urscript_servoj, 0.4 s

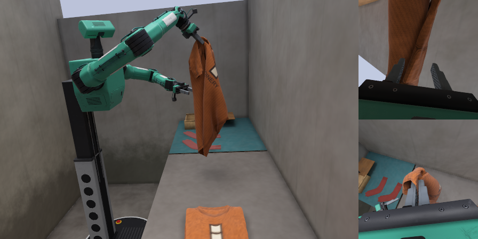R joints 115 22 -80 87 84 -74 41, 677 16 840, 62 35 -70, 49 -87 -1, 3. L joints 60 64 -78 127 -5 -23 -103, 590 152 531, 76 -63 -17, 64 77 1, 57. Torso joints 937. Base. Camera 707 -1529 840, -12 95 -28, 99 10 -8
servoj([2.0055, 0.3826, -1.4002, 1.5201, 1.4616, -1.2924, 0.7212]) # right
rq_move(247) # right
servoj([1.0442, 1.1120, -1.3610, 2.2148, -0.0824, -0.4045, -1.7975]) # left
rq_move(122) # left
set_torso([0.937])
set_base([0.000, 0.000, 0.0000])

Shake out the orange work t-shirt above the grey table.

servoj([2.0060, 0.3854, -1.3982, 1.5199, 1.4624, -1.2928, 0.7178]) # right
rq_move(255) # right
servoj([1.0432, 1.1114, -1.3605, 2.2135, -0.0833, -0.4030, -1.7973]) # left
set_base([0.000, 0.000, 0.0002])
